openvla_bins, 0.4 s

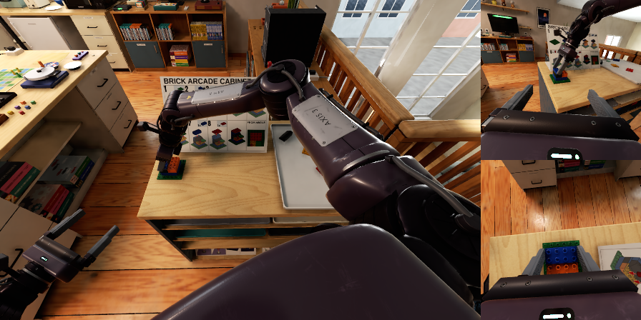R -295 3 702, -46 55 70, 0 -78 62, 63. L -379 165 483, 36 -59 72, 93 29 -23, 110. Base. Head -31 51. Camera 610, 0 -63 -78

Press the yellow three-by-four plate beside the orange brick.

128 128 127 128 128 128 171 128 128 127 128 128 128 255 128 128 128 128 128
